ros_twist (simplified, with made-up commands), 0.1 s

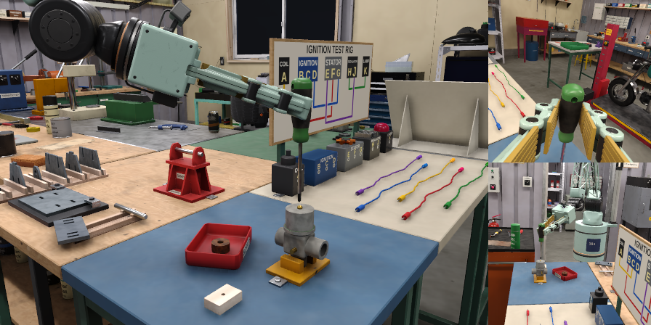R 802 -479 289, 70 -63 -33, -67 -74 0, 32. Camera 272 -836 359, 73 63 -25, 65 -76 -1

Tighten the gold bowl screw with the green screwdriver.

twist: {linear: {x: 0.000, y: 0.000, z: 0.000}, angular: {x: 0.00, y: 0.00, z: 0.00}}
gripper: {position: 0.000}
